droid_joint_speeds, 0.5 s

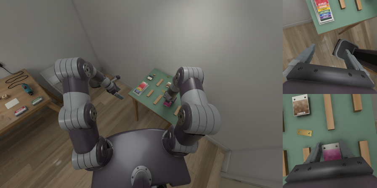R joints 12 12 63 92 -128 18 -23, 420 -323 28, 34 -32 -88, -69 -73 1, 57. L joints 2 41 5 102 43 40 69, 481 108 112, 2 -43 -90, -96 -26 10, 94. Torso joints 717. Base. Camera 14 -9 761, 56 -7 -83, -13 -99 0

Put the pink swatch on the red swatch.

[-0.14, 0.10, -0.56, 0.34, 0.50, -0.03, -0.38, 0.50, 0.00, 0.00, 0.00, 0.00, 0.00, 0.00, 0.00, 0.00, 0.000, 0.000, 0.000, 0.000]
